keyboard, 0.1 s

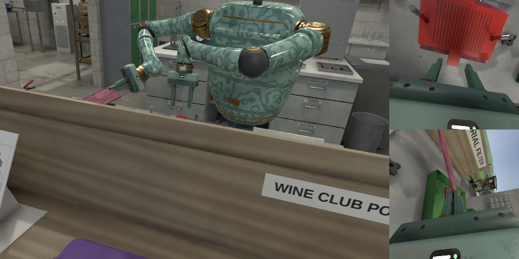R -301 370 1127, -68 32 -66, -38 -92 -5, 3. L -26 394 1074, -4 98 -17, -96 1 28, 55. Base. Camera 527, 3 42 91, 100 -7 0

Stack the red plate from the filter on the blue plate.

R> a17 r3 w5 i1 e3 l1 x3
